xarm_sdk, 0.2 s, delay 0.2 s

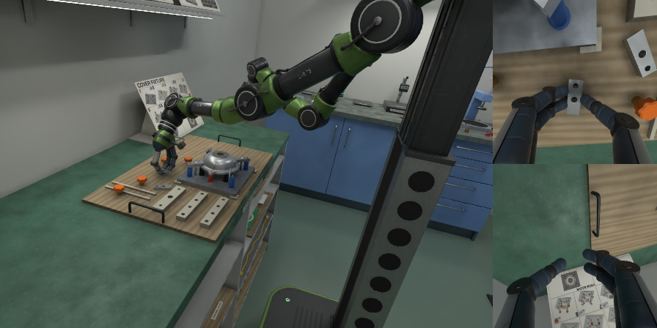R 594 -435 162, 38 14 -92, 7 98 18, 24, tips 0 -21 145, 12 20 147, -12 20 147. L 688 82 34, 0 0 -100, 18 98 0, 16, tips 0 16 144, 12 -17 146, -12 -17 146. Base. Camera 142 983 560, 23 -88 -41, -94 -31 12
right.set_servo_cartesian([593.9, -435.2, 161.7, 168.8, 21.0, 172.0])
right.set_gripper_position(163)
right.move_thumb(0.0, -21.2, 145.2)
right.move_index(11.5, 19.9, 146.7)
right.move_middle(-11.5, 20.3, 146.8)
left.set_servo_cartesian([687.5, 81.9, 33.7, 180.0, 0.1, 169.9])
left.set_gripper_position(107)
left.move_thumb(0.0, 16.0, 144.4)
left.move_index(11.5, -16.9, 146.1)
left.move_middle(-11.5, -17.0, 146.1)
base.move(0.0, 0.0, 0.0)

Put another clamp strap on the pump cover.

right.set_servo_cartesian([593.3, -435.3, 161.9, 168.8, 21.0, 172.0])
right.set_gripper_position(164)
right.move_thumb(0.0, -20.8, 145.1)
right.move_index(11.5, 20.0, 146.6)
right.move_middle(-11.5, 20.0, 146.7)
left.set_servo_cartesian([687.0, 81.5, 47.1, 179.9, 0.2, 169.9])
left.set_gripper_position(9)
left.move_thumb(0.0, 9.8, 142.4)
left.move_index(11.5, -11.3, 144.6)
left.move_middle(-11.5, -11.1, 144.1)
base.move(0.2, 0.0, 0.0)
